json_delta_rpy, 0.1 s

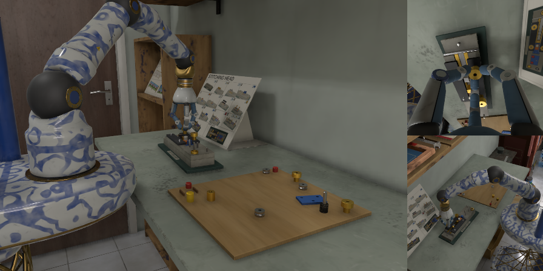R 503 334 89, -3 1 -100, 72 -69 -2, 19, tips 0 -17 146, 14 9 146, -17 9 146. Base. Camera 39 -784 351, 42 87 -24, 90 -44 -1

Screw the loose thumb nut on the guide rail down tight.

{"arm": {"position": {"x": -0.6, "y": -0.3, "z": 0.1}, "rotation": {"roll": -0.3, "pitch": 0.2, "yaw": -11.6}, "grip": 0.03, "index": {"index_x": 1.2, "index_y": -0.7, "index_z": -0.1}, "middle": {"middle_x": 0.7, "middle_y": 1.1, "middle_z": 0.0}}}
